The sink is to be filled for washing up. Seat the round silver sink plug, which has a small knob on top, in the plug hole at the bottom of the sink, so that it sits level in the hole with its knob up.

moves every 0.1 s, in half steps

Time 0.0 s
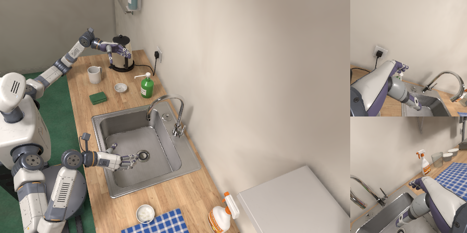C550 R477721376548550572585492449096t515488623i521606624m504606625r487607622l472604602e415745287 L451706521559533426420509441096t515512623i521394624m504394625r487393622l472396602e351758548

hold
R500498500e500498500 L500496500
R500490500e500490500 L500490500e500490500
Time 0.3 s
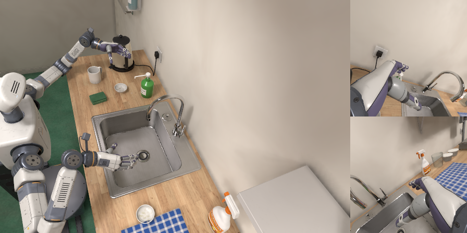C550 R477721376548550572586492449096t515488623i521606624m504606625r487607622l472604602e415745287 L451706521559533426420509441096t515512623i521394624m504394625r487393622l472396602e351758548

R500480500e500480500 L500480500e500480500
R500468500e500468500 L500470500e500470500
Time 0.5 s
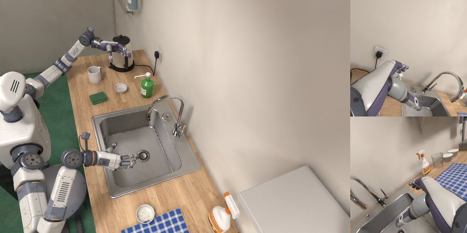C550 R477719376548550572586492449096t515488623i521606624m504606625r487607622l472604602e415743288 L451704521559533426420509441096t515512623i521394624m504394625r487393622l472396602e351756548

R500460500e502462502 L500460500e500460500
R500450500e513464508 L500450500e502452500
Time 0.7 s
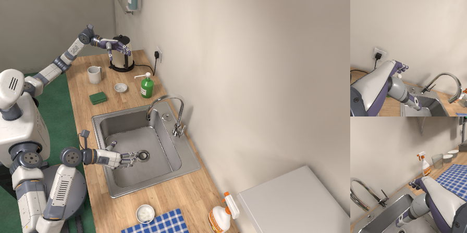C550 R477714376548550572586492449096t515488623i521606624m504606625r487607622l472604602e415739288 L451700521559533426420509441096t515512623i521394624m504394625r487393622l472396602e351752548

R500446500e522470513 L500446500e504450501
R500454502e515470508 L500454500e502456500
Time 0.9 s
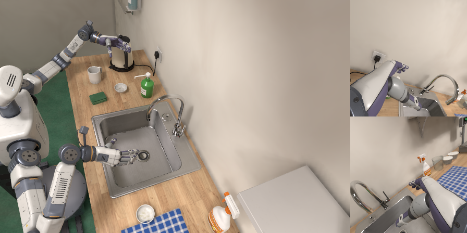C550 R477709376548550572586492449096t515488623i521606624m504606625r487607622l472604602e417736289 L451694521559533426420509441096t515512623i521394624m504394625r487393622l472396602e352747548

R500460502e506464503 L500460500e502460500
R500464500e504466503 L500464500e502466498
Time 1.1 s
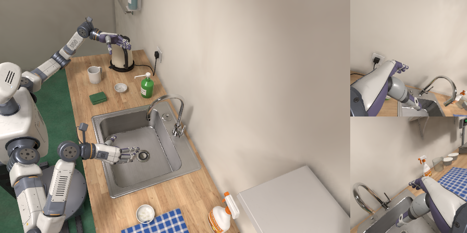C550 R477705376548551572586492449096t515488623i521606624m504606625r487607622l472604602e418733289 L451690521559533426420509441096t515512623i521394624m504394625r487393622l472396602e352743548

R500460498e504464503 L500460500e502462498
R500456500e500456500 L500456500e498456500
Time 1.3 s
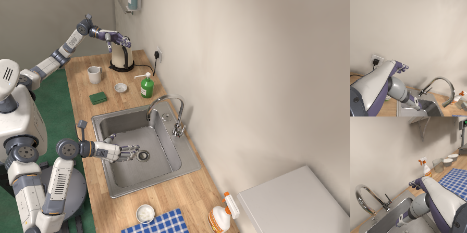C550 R477702376548550572585492449096t515488623i521606624m504606625r487607622l472604602e418729290 L451687521559533426420509441096t515512623i521394624m504394625r487393622l472396602e352739548

R500452500e496448497 L500454500e498452502
R500458500e498456498 L498460500e498460500
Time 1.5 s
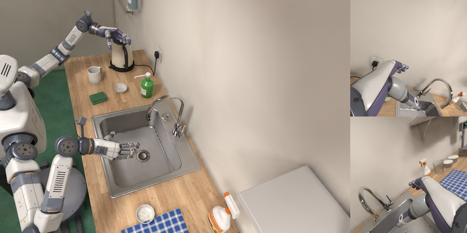C550 R477696376548551572586492449096t515488623i521606624m504606625r487607622l472604602e418724289 L452681521559533426420509441096t515512623i521394624m504394625r487393622l472396602e352734548

R500460500e500460500 L498460500e500460500
R500462502e500460500 L500460500e500458500
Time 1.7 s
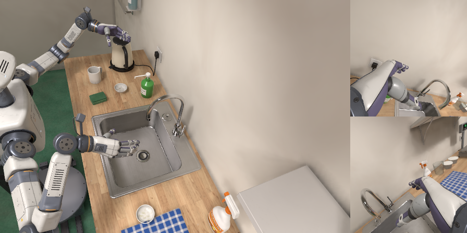C550 R477692376548551572586492449096t515488623i521606624m504606625r487607622l472604602e418720290 L451677521559533426420509441096t515512623i521394624m504394625r487393622l472396602e352730548

R500460500e498458500 L502460500e500458500
R500458500e500458500 L500458500e500458500
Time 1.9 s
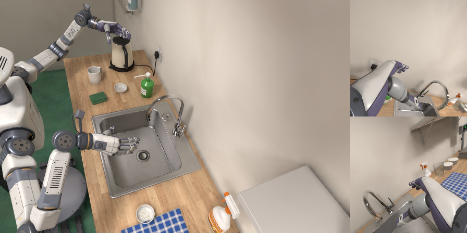C550 R477688376548550572585492449096t515488623i521606624m504606625r487607622l472604602e418716289 L451673521559533426420509441096t515512623i521394624m504394625r487393622l472396602e352726548

R500454500e504458503 L500454500e500456500
R500456500e496454497 L500458500e498456500
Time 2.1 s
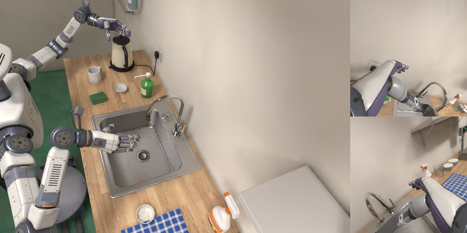C550 R477683376548550572586492449096t515488623i521606624m504606625r487607622l472604602e418712290 L451668521559533426420509441096t515512623i521394624m504394625r487393622l472396602e352721548

R500456500e496452497 L500456500e498456500
R500454500e496450497 L500454500e500454500
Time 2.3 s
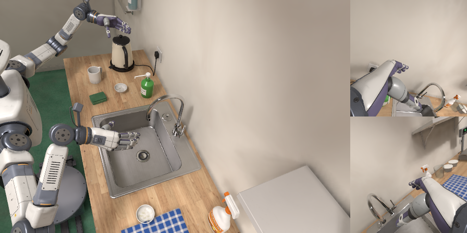C550 R477680376548551572586492449096t515488623i521606624m504606625r487607622l472604602e418707289 L451666521559533426420509441096t515512623i521394624m504394625r487393622l472396602e352717548

R500454500e502454500 L500452500e500454500
R500456500e500456500 L500458500e500456500
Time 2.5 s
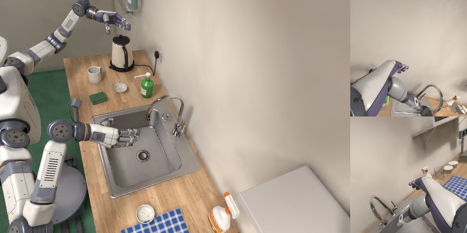C550 R477674376548550572585492449096t515488623i521606624m504606625r487607622l472604602e418702289 L451659521559533426420509441096t515512623i521394624m504394625r487393622l472396602e352712548

R500456500e502456500 L500456500e500456500
R500458500e498456500 L500458500e500458500
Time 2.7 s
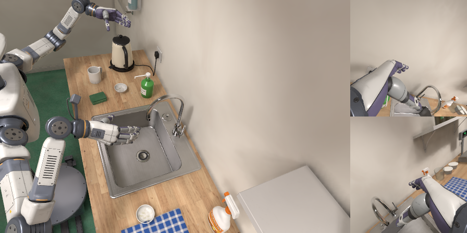C550 R477669376548551572586492449096t515488623i521606624m504606625r487607622l472604602e418697289 L451655520559533426420509441096t515512623i521394624m504394625r487393622l472396602e352708548

R500460500e493454495 L500460500e498458500
R500468500e476438486 L500468500e494462501
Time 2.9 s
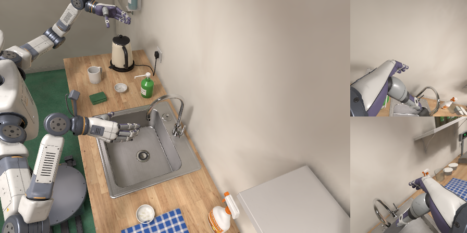C550 R477665376548550572586492449096t515488623i521606624m504606625r487607622l472604602e418693289 L451651520559533426420509441096t515512623i521394624m504394625r487393622l472396602e352703548

R500476500e476448486 L500476500e494470501
R498486500e489474494 L498488500e498484500
